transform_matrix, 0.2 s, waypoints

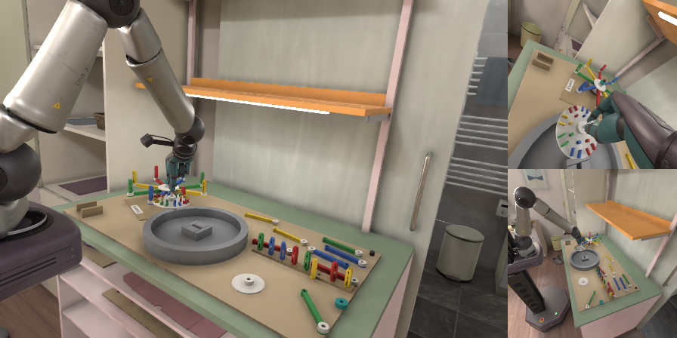R 504 13 155, 4 6 -100, 60 80 8, 0, tips 16 40 124, 17 57 126, 6 45 63, -10 42 56, -22 42 51. Base. Camera -212 -633 483, 86 45 -26, 48 -87 8
matrix: -0.798 0.602 0.042 0.504 0.603 0.795 0.065 0.013 0.006 0.076 -0.997 0.155; gripper: 0.000; thumb: 0.016 0.040 0.124; index: 0.017 0.057 0.126; middle: 0.006 0.045 0.063; ring: -0.010 0.042 0.056; little: -0.022 0.042 0.051
base: 0.000 0.000 0.000

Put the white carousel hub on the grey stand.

matrix: -0.614 0.787 0.059 0.514 0.789 0.613 0.039 -0.057 -0.006 0.071 -0.997 0.143; thumb: 0.018 0.055 0.119; index: 0.018 0.042 0.120; ring: -0.011 0.043 0.056; little: -0.021 0.042 0.051
